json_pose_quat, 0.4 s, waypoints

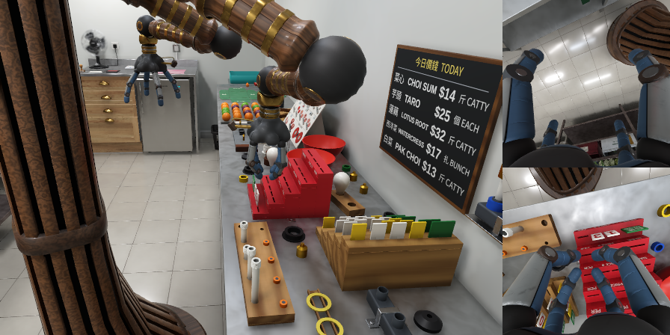R 463 -159 157, 1 3 -100, 98 18 2, 36, tips 0 -28 179, 28 0 179, 0 28 179, -28 0 179. L 300 504 278, 0 0 -100, 0 -100 0, 195, tips 0 110 179, 110 0 179, 0 -110 179, -110 0 179. Base. Camera -86 -1006 602, 46 79 -39, 87 -50 2
{"right": {"position": [0.463, -0.159, 0.157], "rotation": [0.007, -0.641, -0.767, -0.016], "gripper": 0.036, "thumb": [0.000, -0.028, 0.179], "index": [0.028, 0.000, 0.179], "middle": [0.000, 0.028, 0.179], "ring": [-0.028, 0.000, 0.179]}, "left": {"position": [0.300, 0.504, 0.278], "rotation": [0.000, 1.000, 0.000, -0.001], "gripper": 0.195, "thumb": [0.000, 0.110, 0.179], "index": [0.110, 0.000, 0.179], "middle": [0.000, -0.110, 0.179], "ring": [-0.110, 0.000, 0.179]}, "base": [0.000, 0.000, 0.000]}

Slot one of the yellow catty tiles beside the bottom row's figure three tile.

{"right": {"position": [0.468, -0.270, 0.208], "rotation": [0.004, -0.785, -0.620, -0.011], "thumb": [0.000, -0.027, 0.179], "middle": [0.000, 0.029, 0.178]}, "left": {"position": [0.299, 0.503, 0.278], "rotation": [0.000, 1.000, 0.000, 0.000]}}
